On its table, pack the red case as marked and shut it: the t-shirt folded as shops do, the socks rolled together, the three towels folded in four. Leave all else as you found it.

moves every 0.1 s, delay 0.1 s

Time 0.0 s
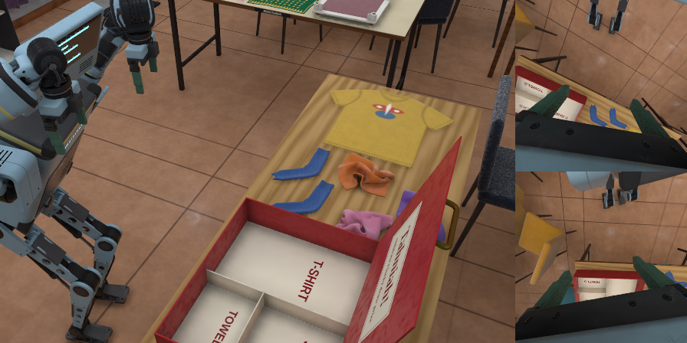C542 R384684480500600500517500599110e325666448 L418688553500600499516501599110e392671614

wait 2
B501502500
B502504499
B504505499
B505506499
B505508499
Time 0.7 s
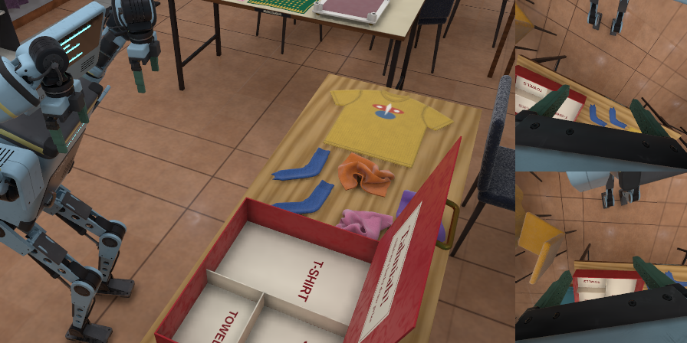C542 R386684482500600500517500599110e326666450 L420688554500600499516501599110e393671616

B506510498
B508512497
B509513497
B510515497
B511516497
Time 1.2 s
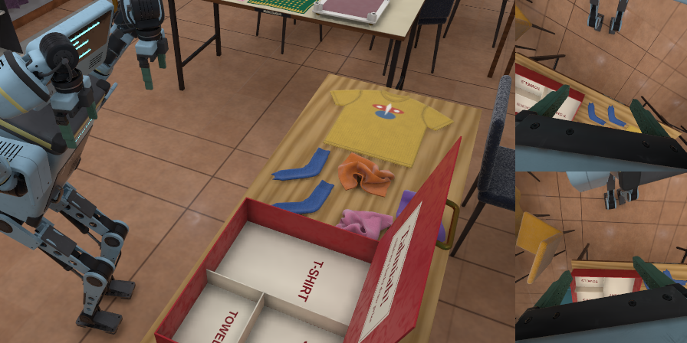C542 R390684486500600500518500598110e330666455 L425688559500600499517501599110e398671620

B512518497
B512519497
B513520496
B515522496
B516524496
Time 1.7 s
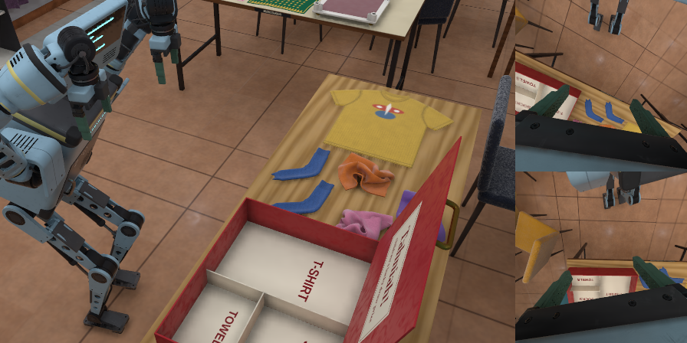C542 R398684494500600500519500598110e337666463 L433688566500600499518500598110e407671628

B516525495
B517526495
B518527495
B519528495
B520529494
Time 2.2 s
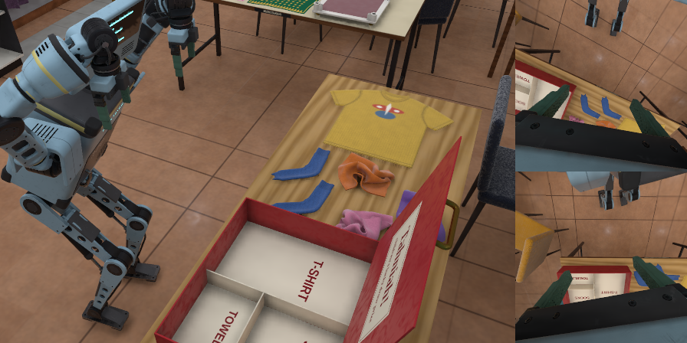C542 R408684505500600500521500598110e347666475 L445688576500600499520500598110e420671638

B521531494
B521532494
B522532494
B523533494
B523535493
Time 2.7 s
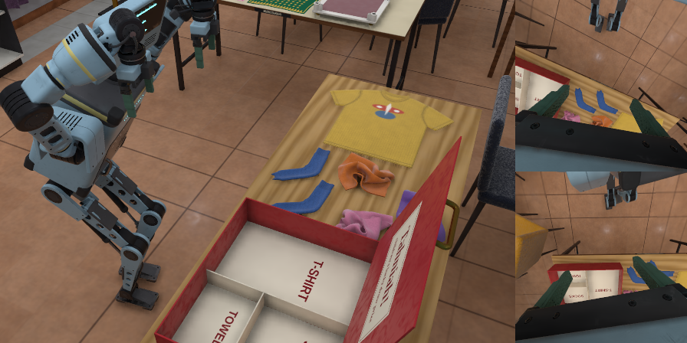C542 R422684518500600500523500597110e359666489 L461688588500600499523501597110e436671650

B523536493
B524536493
B525536493
B525537493
B525538493
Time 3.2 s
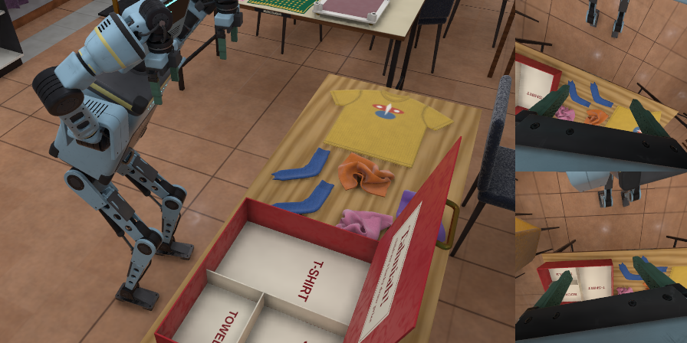C542 R437684533500600500526500597110e374666505 L478688602500600499525501597110e455671664

B526539493
B526539493
B526539492
B527539492
B527540492
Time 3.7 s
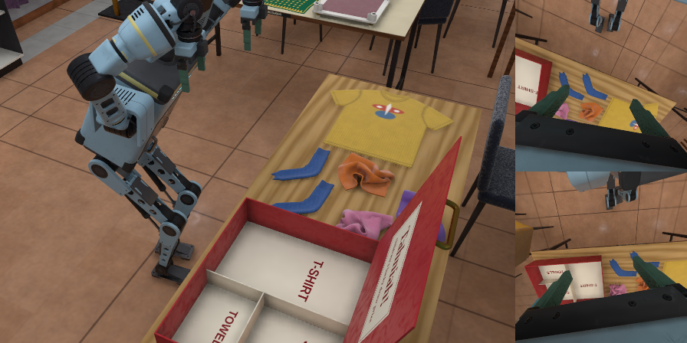C542 R454684548500600500529500596110e390666522 L497688616500600499528501596110e476671679

B527540493
B527540493
B527540492
B527540492
B527540493
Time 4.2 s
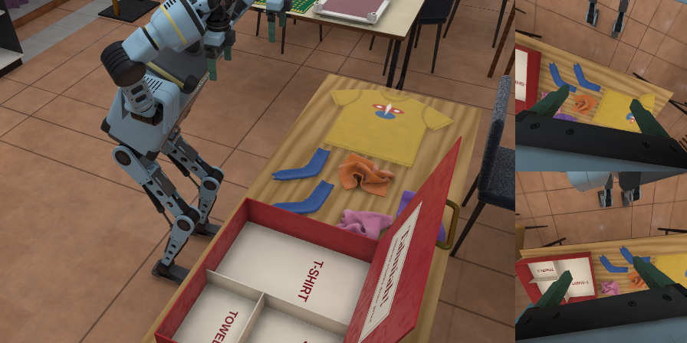C542 R473684563500600500531500595110e408666539 L518688629500600499531501595110e498671693

B526540493
B526540492
B526539492
B526539493
B526538493
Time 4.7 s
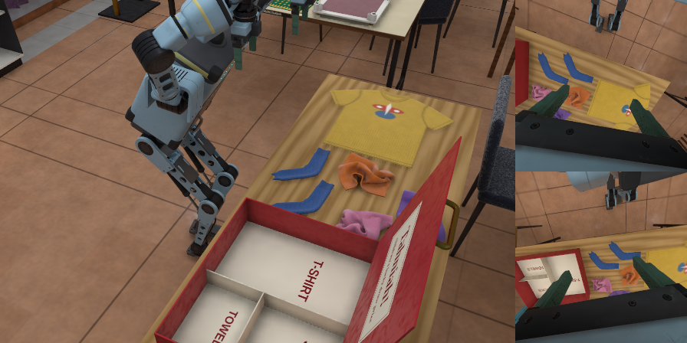C542 R491684577500600500534500594110e426666555 L538688643500600499534501594110e521671707

B526538493
B525537493
B525537493
B524536493
B524535493
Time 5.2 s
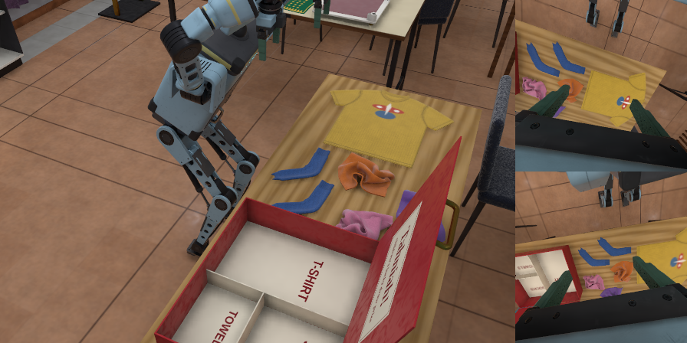C542 R509684590500600500537500593110e443666570 L558688654500600499536501593110e542671719

B523535493
B522534494
B522533494
B522532494
B521531494
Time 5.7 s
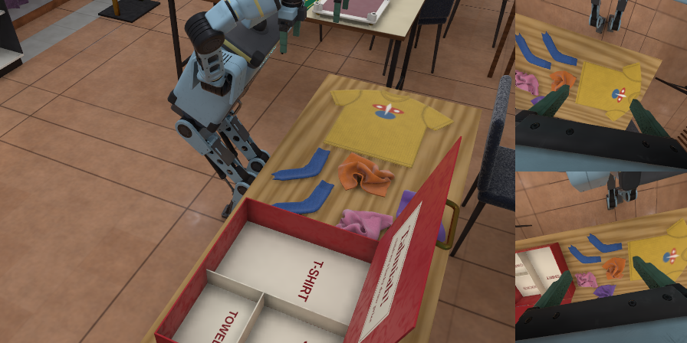C542 R526684602500600500539500592110e459666583 L576688665500600499538501592110e562671730

B520529494
B519528494
B518527495
B517526495
B516525495
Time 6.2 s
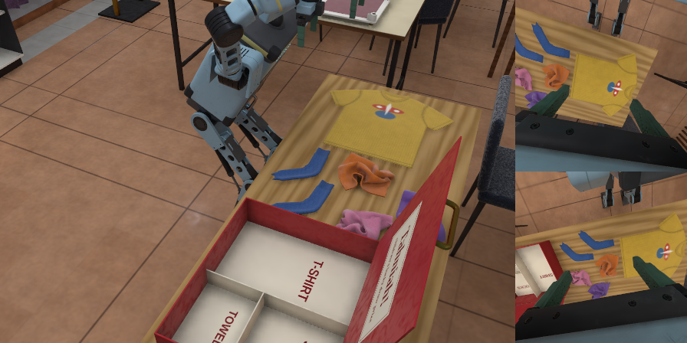C542 R540684611500600500541500591110e473666594 L591688673500600499540501591110e579671738

B516524496
B515522496
B514521496
B513519496
B512518497
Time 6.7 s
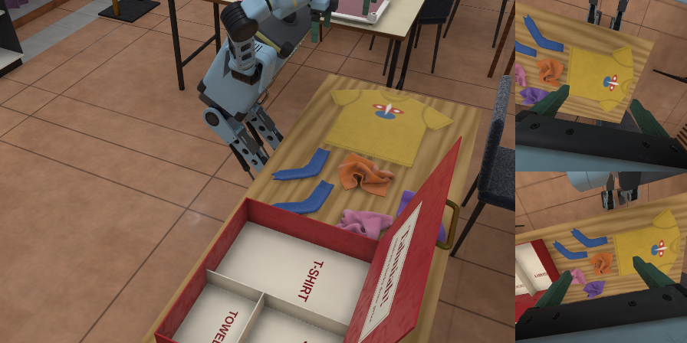C542 R551684618500600500542500591110e485666603 L603688679500600499542501591110e593671745

B511517497
B510515497
B508513497
B507512498
B507510498
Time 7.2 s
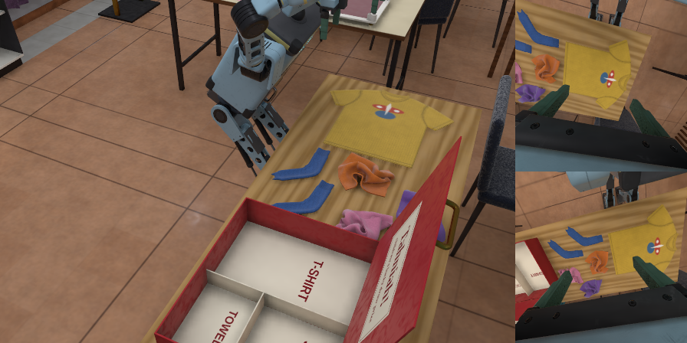C542 R559684623500600500543500590110e492666608 L612688683500600499543501590110e602671749

B506508499
B505507499
B503505499
B502504499
hold
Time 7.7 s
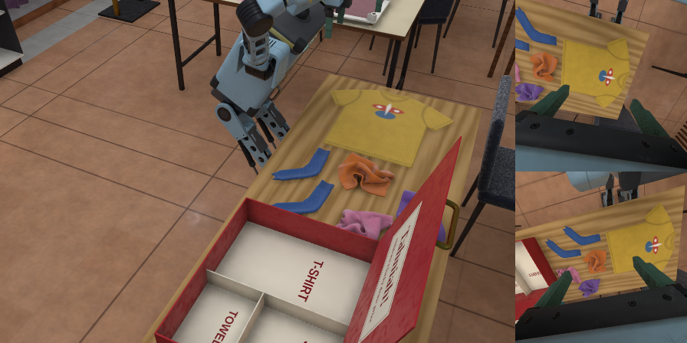C542 R562684625500600500544500590110e496666611 L616688685500600499543501590110e607671751

hold
hold
hold
hold
R500500498500501499500
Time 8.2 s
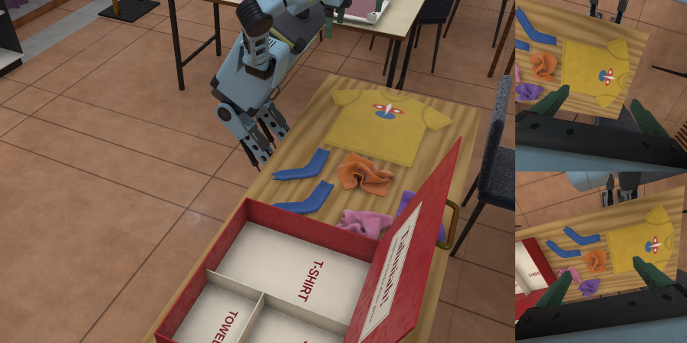C542 R562684625500600500544500590110e497666611 L615688685500600499543501590110e608671752

R499499494500503497500
R497499491500504496500
R496499489500505495500e487503498
R495499486501506493500e483504497
R495499483501507492500e481507495
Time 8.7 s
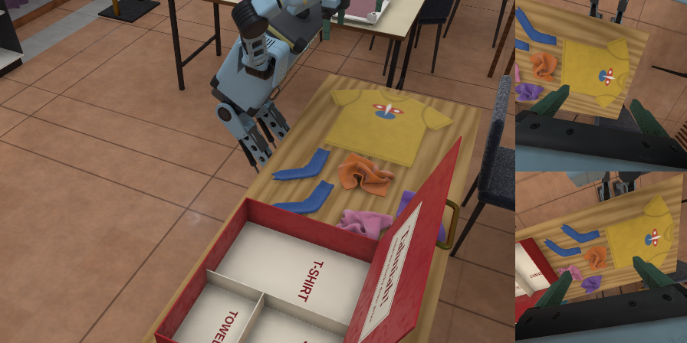C542 R561684621507600500550496587110e493667610 L616688685500600499543501590110e608671752

R494499480501508491500e480509494
R493499478501509489500e477512493
R492500475501510488500e475514493
R491501473502510488500e474516492
R491501471503511487500e474519491
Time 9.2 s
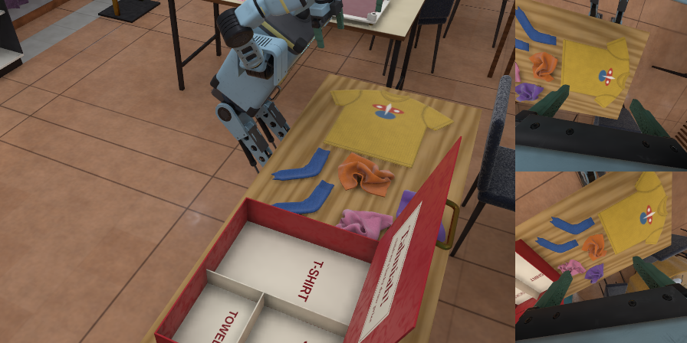C542 R558684608526596500562483577110e481673606 L616688685500600499543501590110e608672752

R492503470503511485500e473523490
R493505469503510485500e474526489
R494506469504510484500e476528488
R496508470505510484500e478532487
R498509471505509484500e481535486
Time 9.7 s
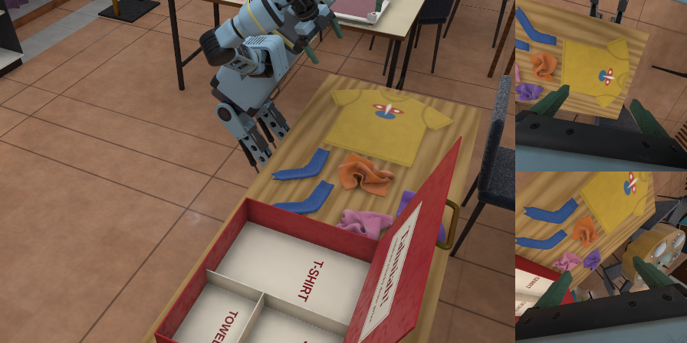C542 R554687592553585500567458561110e467686600 L616688685500600499543501590110e608671752

R502510472506508483500e484537486
R506511475506506483500e488539485
R511511479506505483500e494540484
R516510484507503482500e499540484
R522509489507501482500e505540483
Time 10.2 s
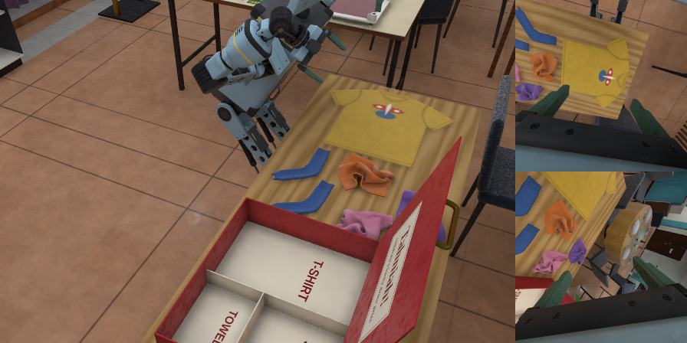C542 R558693578577563501556431546110e460707592 L615688685500600499543501590110e608671752

R527508494505499484500e512539482
R531511497504497486500e520538481
R534518497501493490500e526536482
R535527496496489496500e530531483
R535538496492486502500e533525485 Le500496502
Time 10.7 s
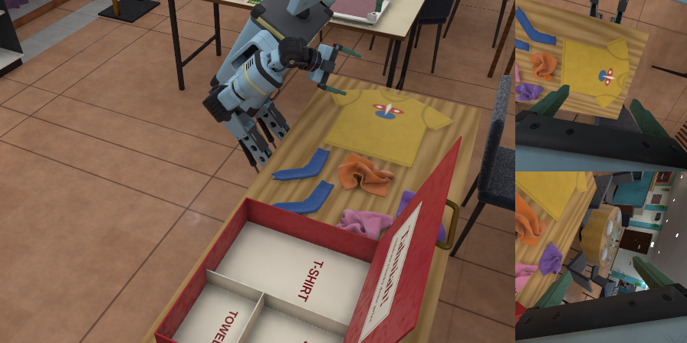C542 R575701576590542512533416544110e468729582 L616688685500600499543500590110e608672752

R536544499489483505500e535520487
R536546505486481506500e538518489
R537545510485479506500e540514491
R537543516485478506500e542508493
R536541521484477506500e541507496
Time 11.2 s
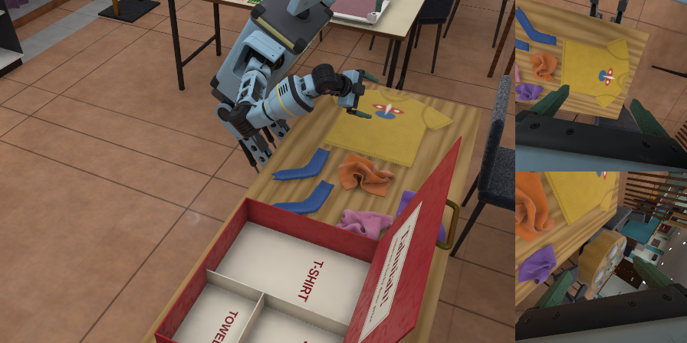C542 R595724579578555532518433572110e489740576 L615688685500600499543500590110e607671752

R534539525483476506500e542502498
R531536526483475506500e541498500
R528533527483475505500e541496502
R526530527482475505500e539493504
R522527526482476505500e536488505
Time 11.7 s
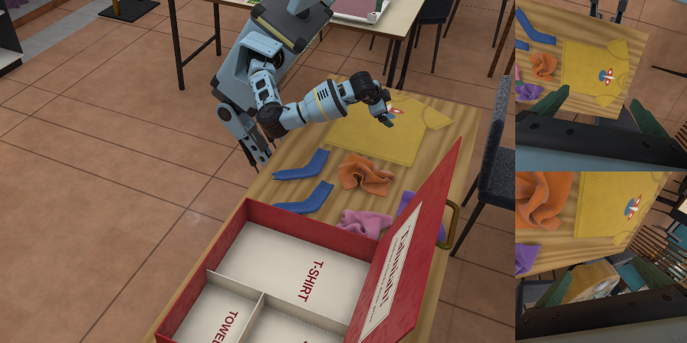C542 R613744594553574542483460590110e513740575 L616688685500600499543500590110e607671752

R518524524483476505500e535488507
R516520521483476505500e533487509
R513518519484477505500e531485510
R511516516485479505500e526484510
R509514512485480505500e525485511
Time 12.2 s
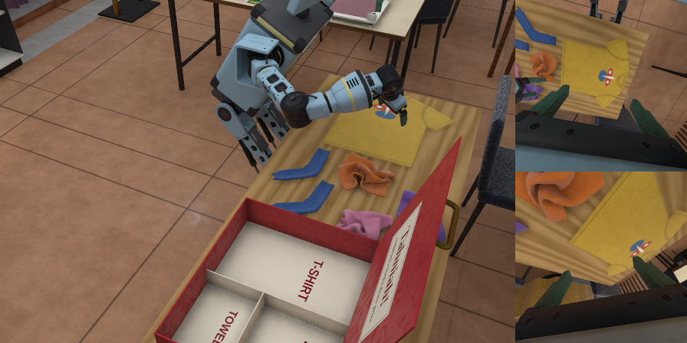C542 R621756607527590534444486582110e532733580 L616688685500600499543501590110e607671752

R506511509486481505500e522485511
R506507507487483505500e521485512
R504507505488485505500e519486511
R504505504489486505500e514486510
R502504501490488505500e513490510
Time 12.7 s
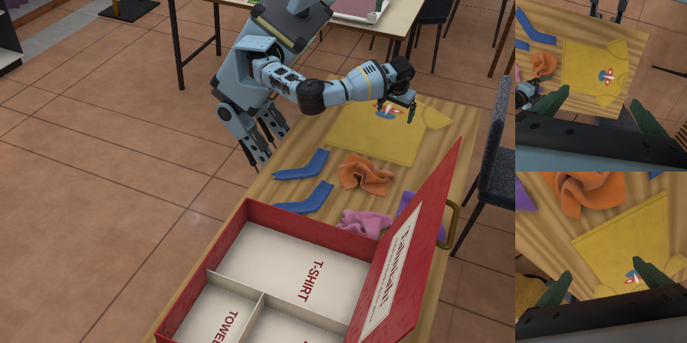C542 R625762611509598516421498561110e544725587 L616689685500600499543501590110e607671752

R502501500491490504500e511490509
R501501500492491503500
R501500500494493503500e506493506
R501500500496495502500
R501500499497496501500
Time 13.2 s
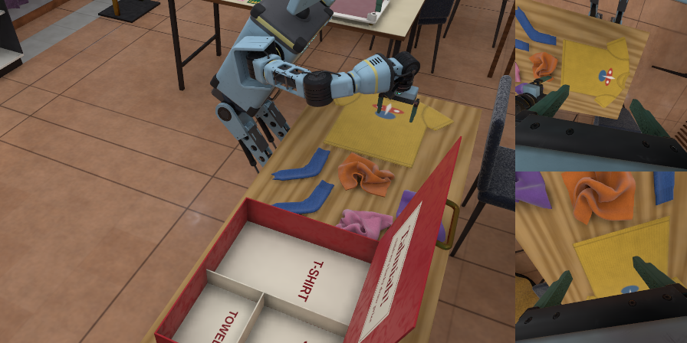C542 R625762611501600502411500546110e550720591 L616688685500600499543501590110e607671752

R500501499498498501500
hold
hold
L506504502500497500500
R501500500500500500494 L512509504500493500494
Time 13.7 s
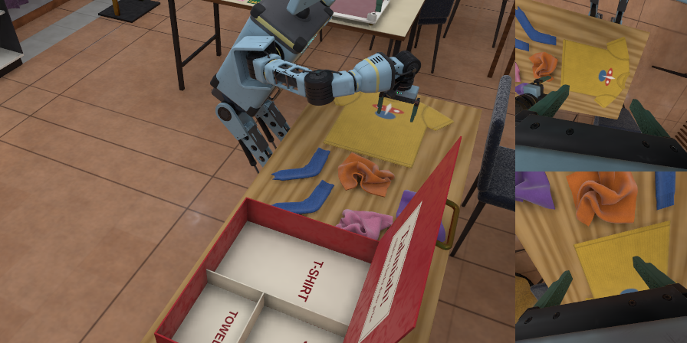C542 R625762611500600500410500544110e551719592 L616689685500600499543501590110e608671752

R502501500 L520516506500489500500
R502502500500500500494 L526522508500485500491
R501503499 L529525509500483500500
R501503499500500500496 L528526509500484500496
R502504499 L526527508500484500500
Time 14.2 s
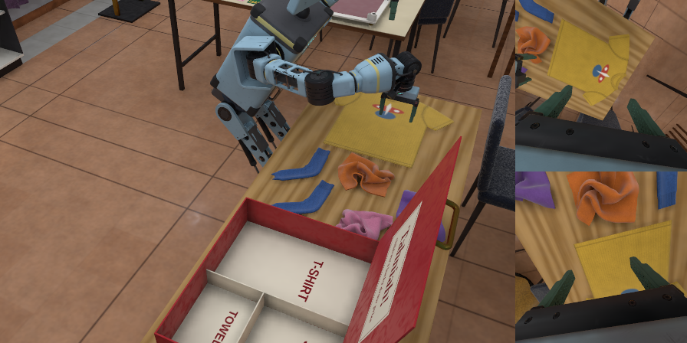C542 R626763611500600500410500544096e551720592 L629700689500600500519500598096e614675758

R502505499500500500496e501499501 L525528507500483500496
R502505499 L525528507500484500500
R501505499500500500496 L524530508500484500496
R501507499 L523531507500484500500e509510510
R502508499500500500496 L523532506500484500496e508510509
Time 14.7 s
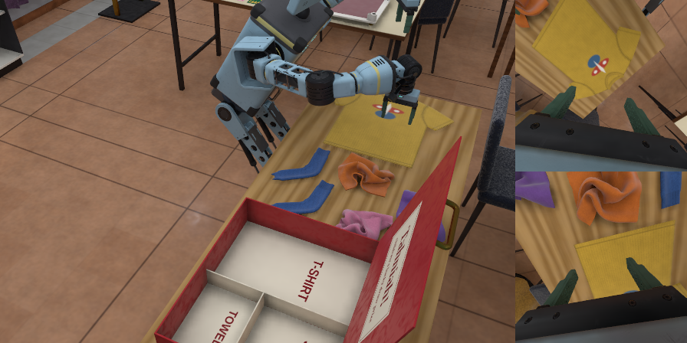C542 R627766610500600500410500543088e552720593 L642716694500600500487500599088e621681764

R502508499 L522532506500484499500e509510508
R502509499500500500496 L521533506500484499496e509511508
R502510499 L520534506500483500500e509512506
R502511499500500500496 L520535506500483500496e511517506
R502511499 L519536505500484500500
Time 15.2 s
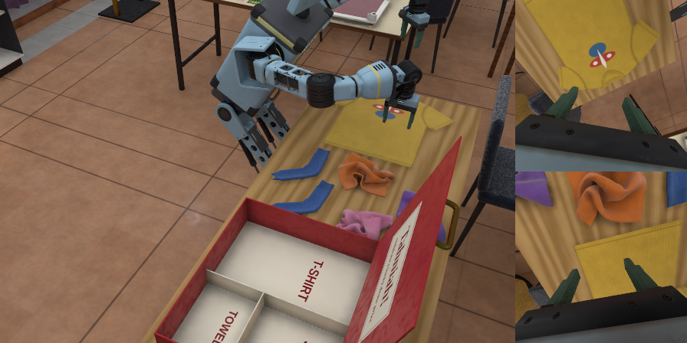C542 R628771610500600500410500544076e552723593 L654734698500600500456500590076e626687768

R502512499500500500496 L518536505499484500495
R502511499 L517536505500484500500
R502513500500500500495 L517537505500484500496
R502514500 L516538504500484500500
R502514499500500500496 L516539503500484500496e507514498
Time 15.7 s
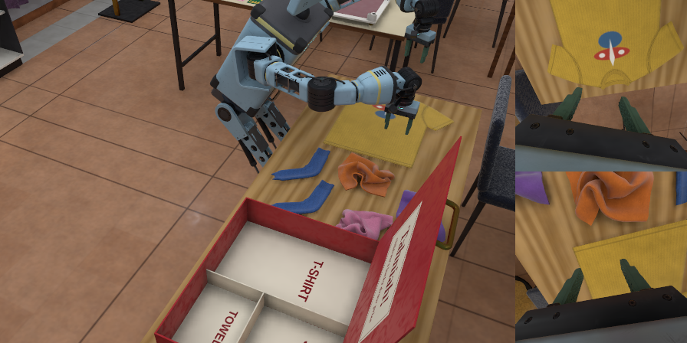C542 R629778609500600500410500544067e553726593 L664755701500600500431500572067e631697770

R502514498 L515539503500483499500e506513497
R502515499500500500496 L514539503500484499496e506514497
R502516499 L513540503500485500500
R502517499499500500496 L513540503500486500496
R502522499e502508501 L512543503500492500500
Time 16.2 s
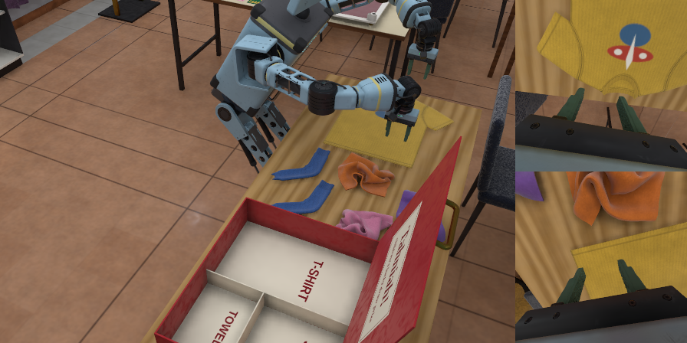C542 R630786609500600500410500544055e554730593 L672777703500600500412500548055e635706769

R502526499500500500497e504508502 L511544502499498500497
R502532498 L510546502
R502535498 L509546502
R502531499 L506538501
R502521500 L504525500
